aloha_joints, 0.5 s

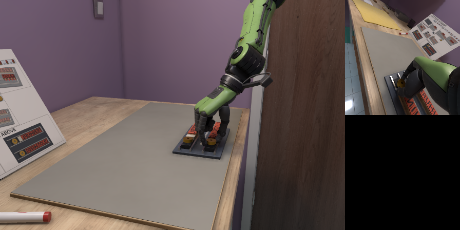R joints -48 63 110 -37 81, 280 -441 44, -1 -1 -100, 91 -41 -1, 12, tips 15 28 124, 15 67 125, 6 43 74, -10 41 65. Torso joints 887. Base. Camera 847 -32 320, -69 -67 -29, -70 72 0
[-0.845, 1.098, 1.927, -0.650, 1.422, 0.12, 0.015, 0.028, 0.124, 0.015, 0.067, 0.125, 0.006, 0.043, 0.074, -0.010, 0.041, 0.065, 0.887, 0.000, 0.000, 0.000]

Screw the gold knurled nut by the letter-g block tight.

[-0.599, 0.818, 1.988, -1.258, 1.650, 0.00, 0.018, 0.052, 0.116, 0.019, 0.042, 0.116, 0.006, 0.043, 0.069, -0.010, 0.041, 0.061, 0.887, 0.000, 0.000, 0.000]
